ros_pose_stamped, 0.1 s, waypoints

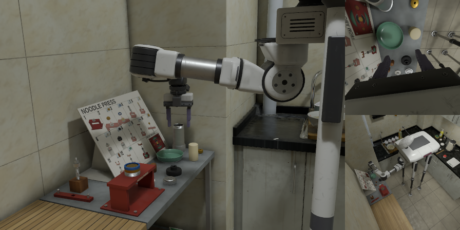R 649 -258 163, 0 2 -100, -97 -24 -1, 66. Base. Camera 126 920 501, 41 -88 -23, -91 -42 -4
pose: {position: {x: 0.6494, y: -0.2583, z: 0.1631}, orientation: {x: -0.789, y: 0.615, z: 0.006, w: 0.008}}
gripper: {position: 0.0658}
base: {forward: 0.0000, left: 0.0000, turn_left: 0.000}

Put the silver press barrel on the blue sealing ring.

pose: {position: {x: 0.6546, y: -0.2687, z: 0.1624}, orientation: {x: -0.861, y: 0.508, z: 0.016, w: 0.011}}
base: {forward: 0.0000, left: 0.0003, turn_left: 0.000}
